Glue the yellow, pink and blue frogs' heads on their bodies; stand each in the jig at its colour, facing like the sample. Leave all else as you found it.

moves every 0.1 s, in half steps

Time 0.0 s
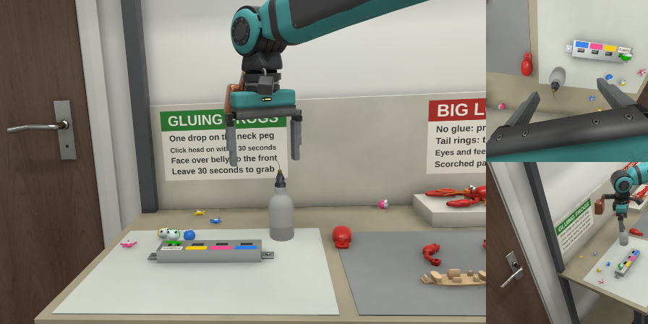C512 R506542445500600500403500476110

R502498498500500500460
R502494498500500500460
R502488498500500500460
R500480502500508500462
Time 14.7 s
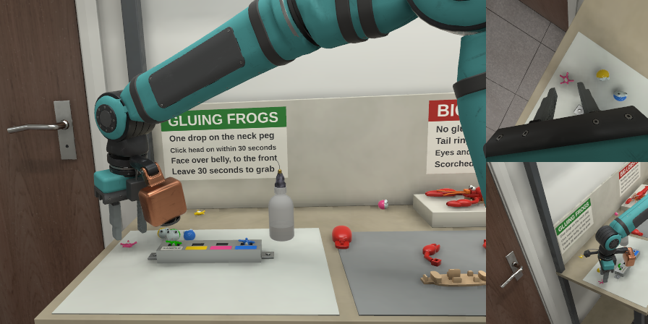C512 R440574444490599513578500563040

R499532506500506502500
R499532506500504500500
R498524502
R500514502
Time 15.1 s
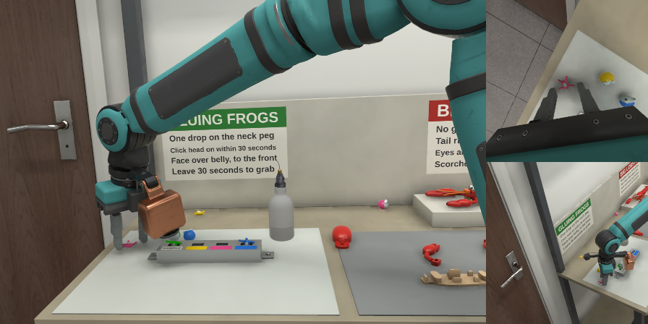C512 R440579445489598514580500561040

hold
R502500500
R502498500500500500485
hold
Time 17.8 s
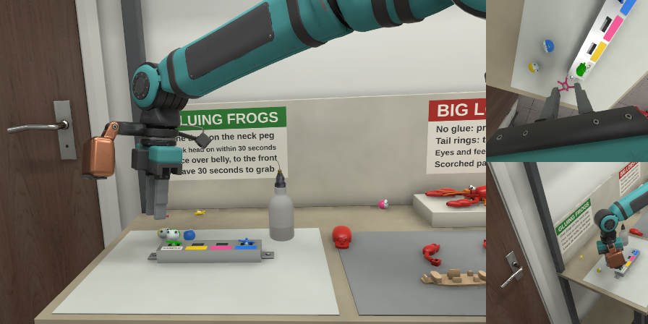C512 R455563438487599489549496413029

R526488485493592518500
R526488485496592519500
R526488487499592518500
R526488487502592520500
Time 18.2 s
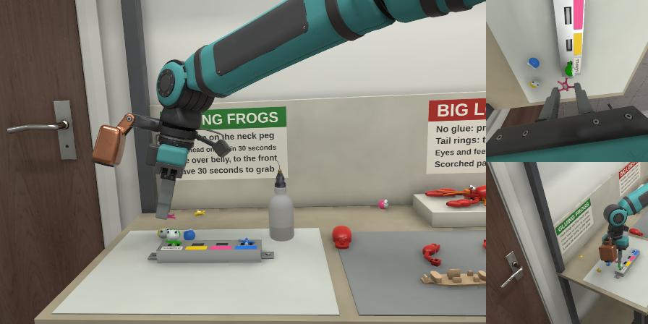C512 R458562436473596496500496400029

R528488487504590520500
R526488485506590519500
R528490487508590519500
R530490488512590518500
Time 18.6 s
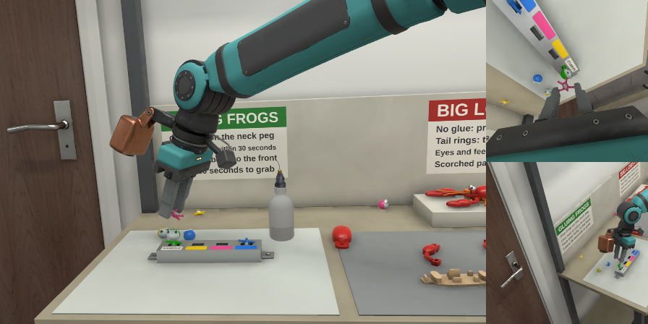C512 R462561434466593514452495412029

R537490491516590519500
R543490492520584521500
R548494495525580522500
R552496496528574519500
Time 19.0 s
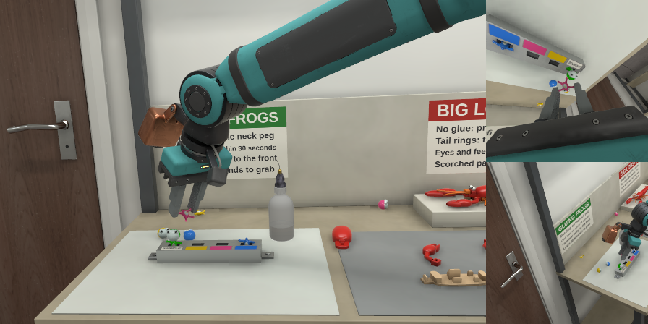C512 R469560433469587538417495444029

R553496498532572516500
R555496500533572514500
R557496501537576511500
R557496501538574507500
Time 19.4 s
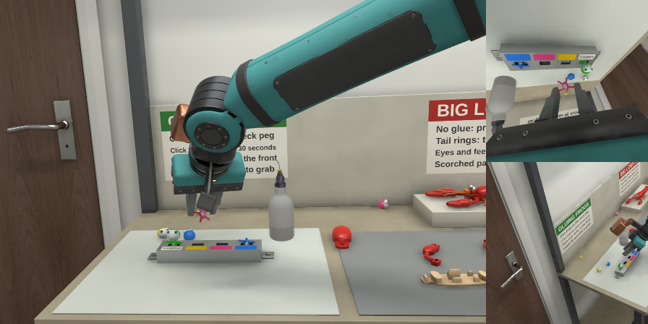C512 R476560433480578560404494474029

R551494500535568503500
R539494501527552501500
R525494501516534501500
R515496501508518500500
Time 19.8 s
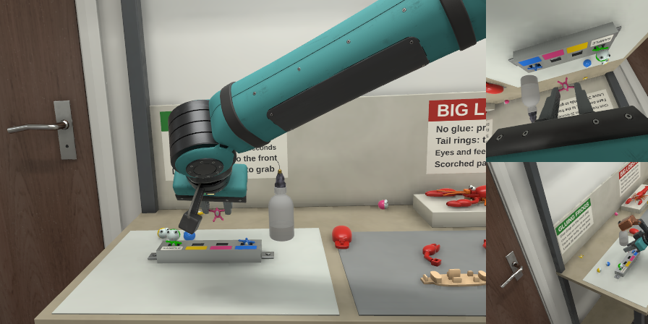C512 R484560433503564576401493509029

hold
hold
hold
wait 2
R502506498
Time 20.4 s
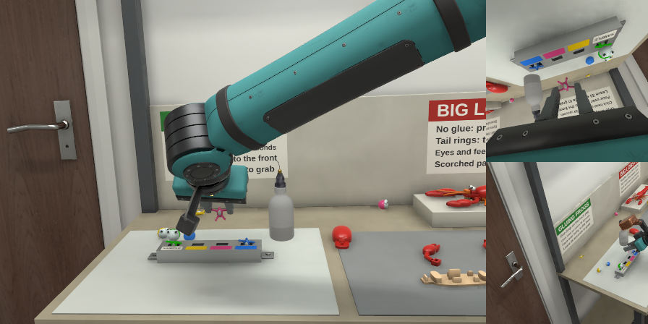C512 R484559433505563577401493513029

R502518498502500500500
R504536497
R504552499
R504554499502500500500
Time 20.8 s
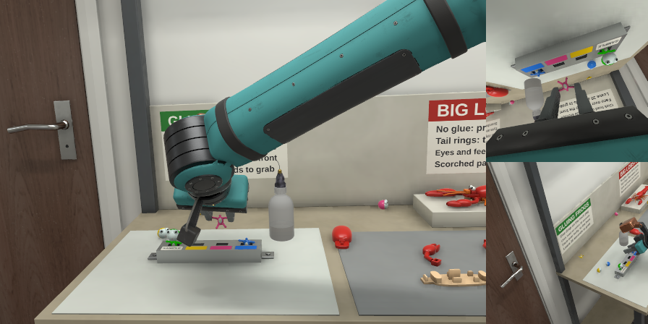C512 R485564433506563578401493513029

R502546500
R501534496
R500522492
R502514487
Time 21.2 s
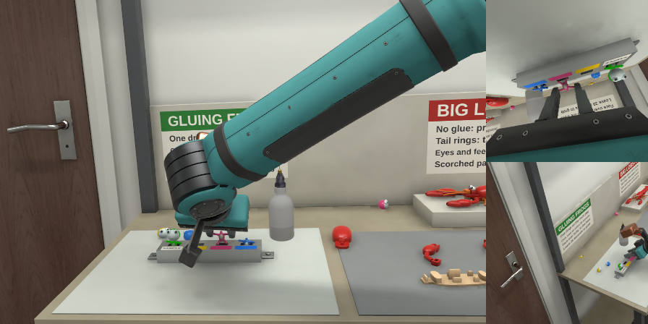C512 R485571433506562578401493513029

R501510485
R502506487
R500502492500502500510
R501500496500502500504
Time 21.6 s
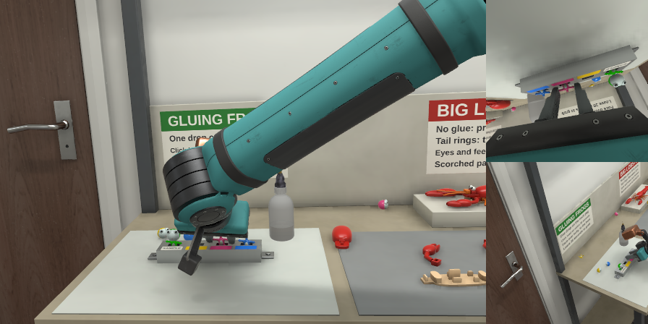C512 R484573431506562578401493513037

R502498498
hold
hold
hold
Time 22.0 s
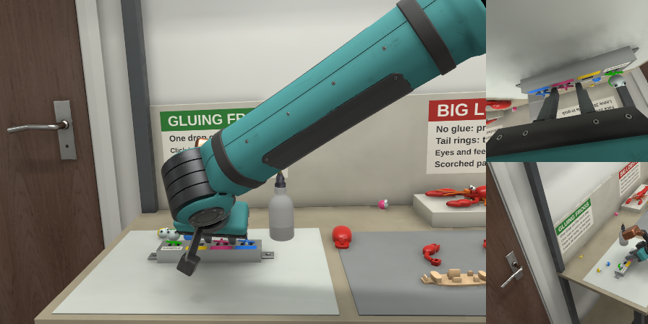C512 R484573431506562578401493514033

R501492496
R501486494498498500500
R498474488492488500500
R494464489482478501509
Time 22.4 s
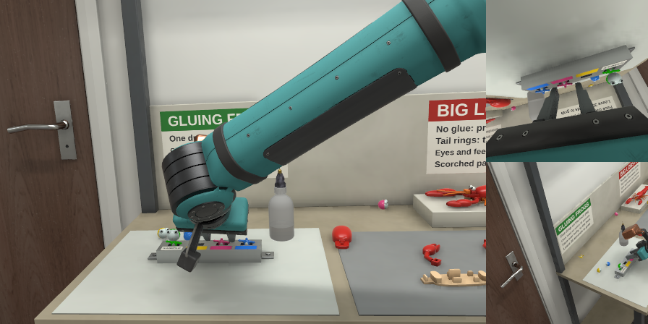C512 R484571430504564577401494511036

R487460496469464500500
R483460505461452499500
R478464514456446496500
R479468520456442492500
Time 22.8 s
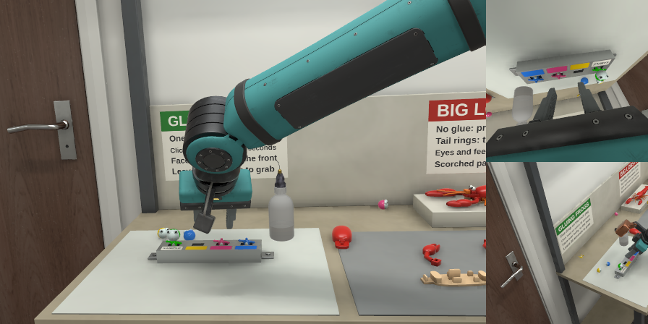C512 R481565431489579561401495487042

R478470525455442490500
R478474535459438487500
R476480545463434487500
R475486560464428482500
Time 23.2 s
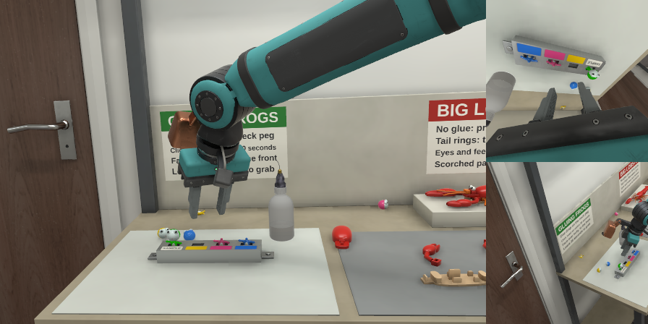C512 R478562437479591535410496456042

R473492574468422480500
R473494585468416473500
R472496589472414471500
R473496591476412468500
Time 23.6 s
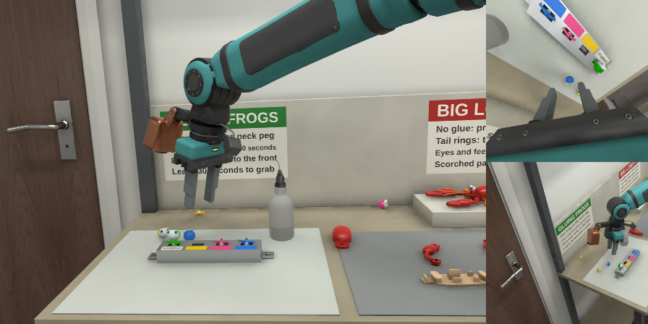C512 R473561450483598510438497422042

R473498591479414465500
R475498590483414463500
R475498590488414459500
R477502592494414458500
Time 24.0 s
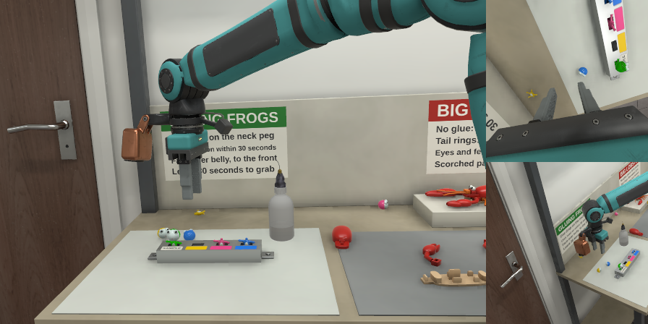C512 R468561465503600497481498402042

R481508591498414458500
R487518592504414458500
R495528591509414460500
R500536587513418463500
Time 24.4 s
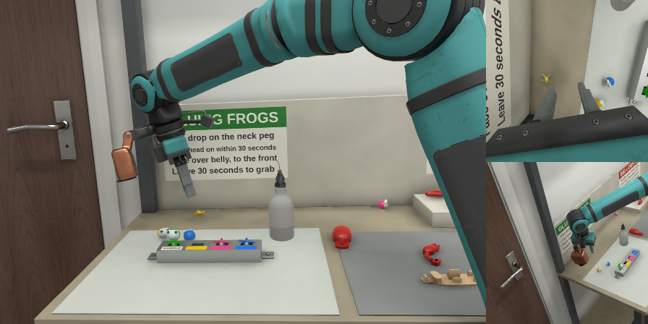C512 R466565480525597506528499404042

R504540583516424468500
R505540568516440477500
R509536549511458484500
R509526527
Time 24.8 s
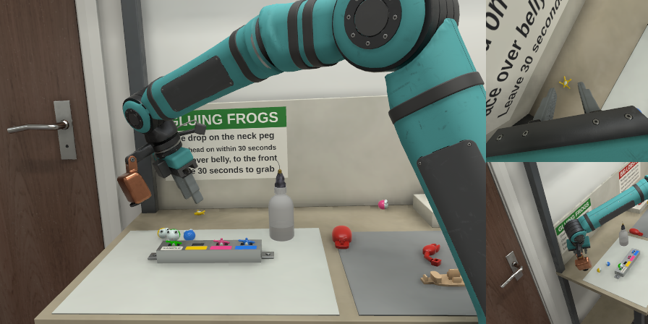C512 R467571490532592521556500417042

R509516513504490497500
hold
hold
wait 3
R502500500
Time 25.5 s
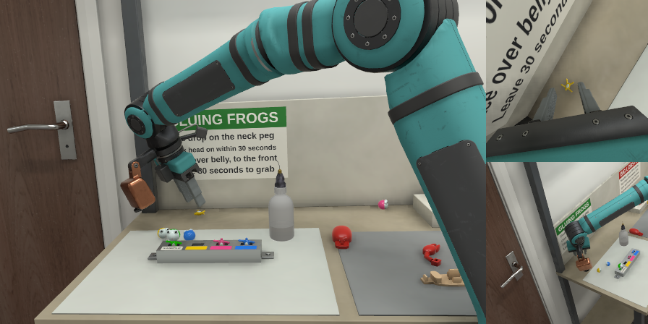C512 R467573491533591524559500419042

R504506501
R511516504
R516526507500502500500
R518530509
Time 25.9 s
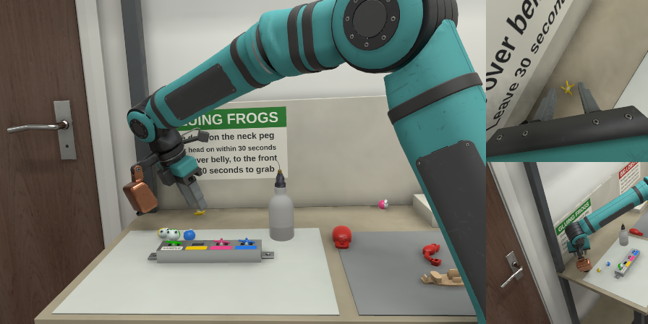C512 R469576492533591524559500419042

R516530507
R513522506
R509514502
hold
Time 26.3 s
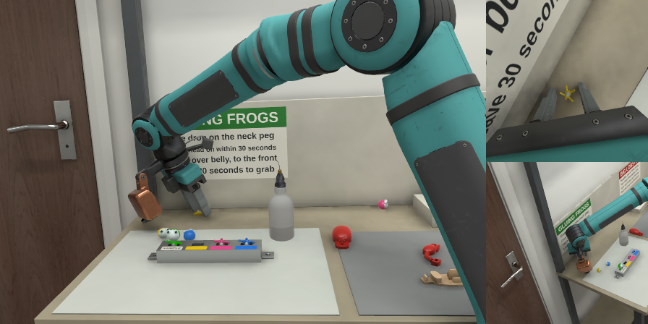C512 R470580493533591524558500419042

hold
hold
R502496500500500500485
hold
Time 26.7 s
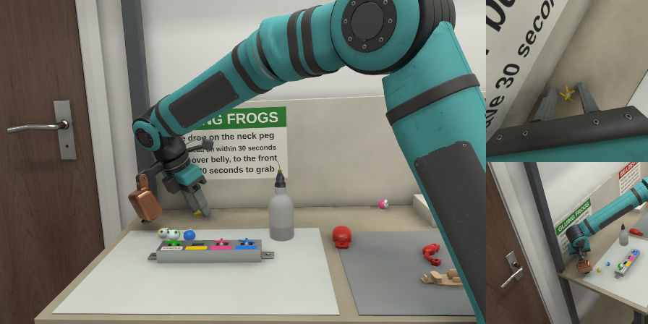C512 R470581494533591524558500419030

hold
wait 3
R501492496500500500497
R502484491500504500500
R502468469500514500500
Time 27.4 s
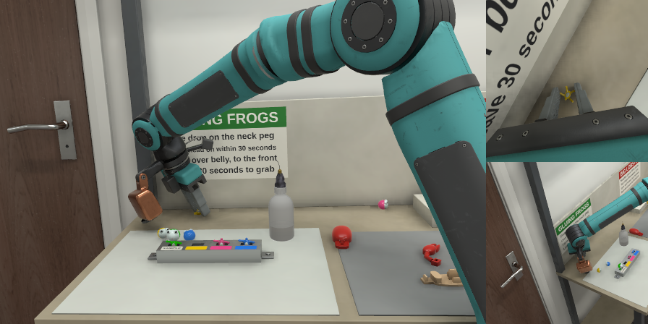C512 R470580493533591523558500419029

R501458443500528500500
R502468412500544500500
R500490396500554500500
R501516408500548500500
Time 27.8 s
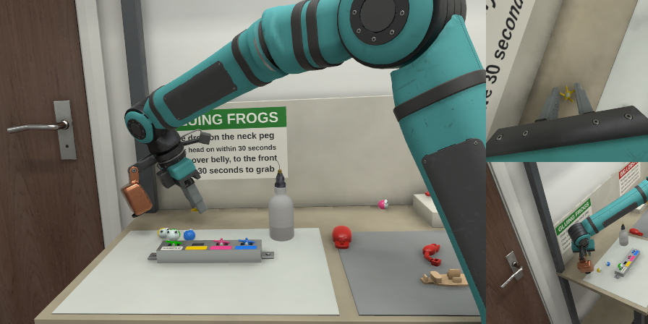C512 R470575484536591518545500411029

R500530437500534500500
R502528467
R501518485500508500512
R501508494500502500500
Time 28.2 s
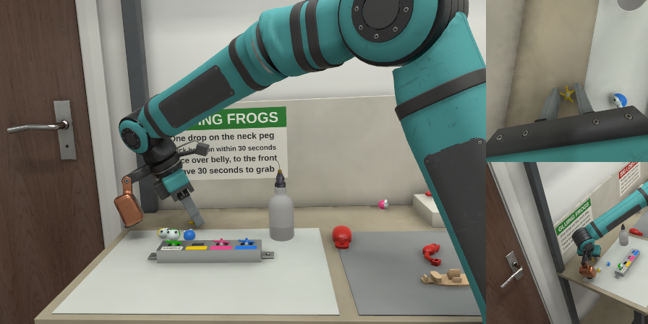C512 R470580475539591511528500404029

hold
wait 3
R502494500
R500484500500504502500
R496464499499518506500
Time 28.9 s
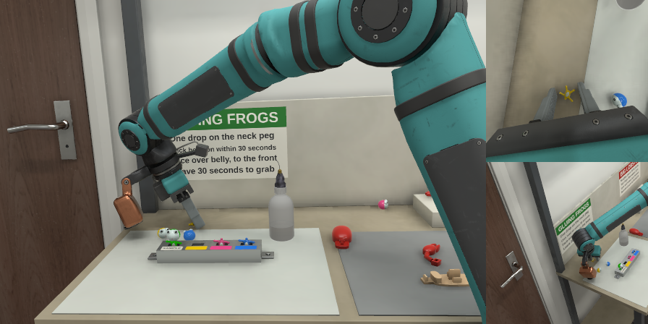C512 R470580474540591511527500404041

R490446500498536511500
R480440502499558515500
R472446505499574516500
R471466506501580516500
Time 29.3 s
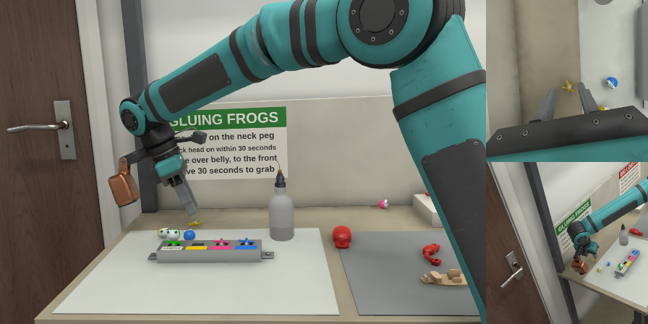C512 R468573474536593503507500400041

R474486505501574516500
R486508501502556512500
R496518501502536508500
R502518500
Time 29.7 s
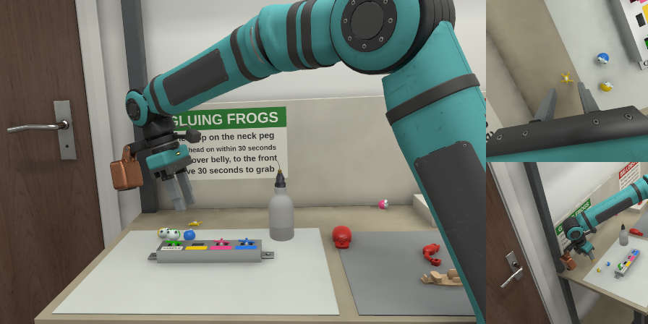C512 R464572475527596491467500406041

R504510497
hold
hold
hold
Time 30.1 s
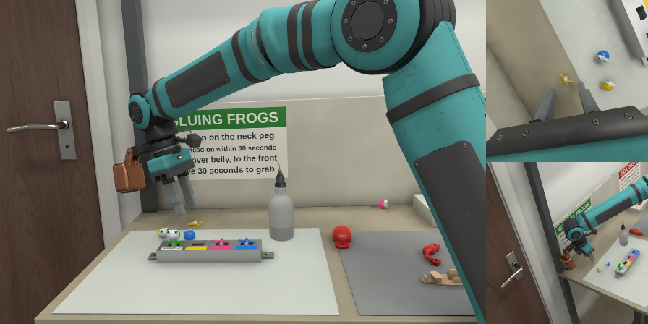C512 R464573475525596490464500407041

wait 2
R502500500
R504506499
R508516498
R511526496
R513532495
